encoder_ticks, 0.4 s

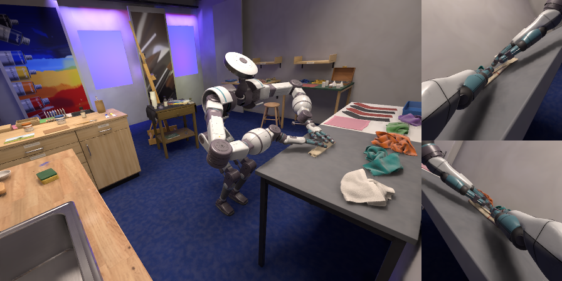R joints 105 42 -93 133 7 -64 78, 629 60 769, 36 23 -90, 78 46 43, 35, tips 72 128 92, 38 177 119, 6 190 126. L joints 121 81 -111 133 6 -24 75, 635 240 765, 37 -23 -90, -78 44 -44, 35, tips 73 -128 92, 37 -178 120, 6 -189 126. Torso joints 279. Base. Camera 1107 -1068 1407, -72 57 -41, 65 76 -8
3239,2523,992,3563,2125,1321,2934,35,72,128,92,38,177,119,6,190,126,3427,2971,783,3558,2121,1771,2903,35,73,-128,92,37,-178,120,6,-189,126,279,0,0,2048

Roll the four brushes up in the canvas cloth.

3228,2523,990,3556,2113,1327,2934,36,72,128,91,38,177,119,6,189,126,3410,2965,788,3551,2094,1771,2922,35,73,-128,92,37,-178,119,6,-189,126,279,0,0,2048
